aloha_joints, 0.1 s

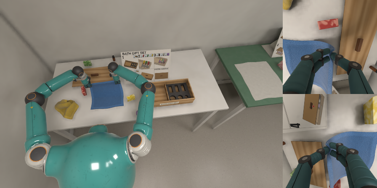R joints 92 41 -72 72 -100 81 51, 610 -115 130, 22 1 -98, -98 0 -22, 0, tips 0 -9 145, 12 6 147, -12 6 147. L joints 97 42 -82 73 -93 75 52, 607 122 127, 21 1 -98, 98 0 21, 0, tips 0 10 146, 12 -7 147, -12 -6 147. Torso joints 476. Base. Camera -107 -244 1101, 50 -5 -86, -12 -99 -2
[1.700, 0.741, -1.436, 1.272, -1.621, 1.317, 0.906, 0.00, 0.000, 0.010, 0.146, 0.012, -0.007, 0.147, -0.012, -0.006, 0.147, 1.607, 0.707, -1.251, 1.259, -1.749, 1.411, 0.896, 0.00, 0.000, -0.009, 0.145, 0.012, 0.006, 0.147, -0.012, 0.006, 0.147, 0.476, 0.000, 0.000, 0.000]

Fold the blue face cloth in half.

[1.674, 0.706, -1.449, 1.211, -1.668, 1.258, 0.896, 0.00, 0.000, -0.016, 0.131, 0.012, 0.015, 0.136, -0.012, 0.015, 0.136, 1.588, 0.670, -1.264, 1.186, -1.788, 1.352, 0.863, 0.00, 0.000, 0.016, 0.131, 0.012, -0.015, 0.135, -0.012, -0.015, 0.135, 0.476, 0.000, 0.000, 0.000]
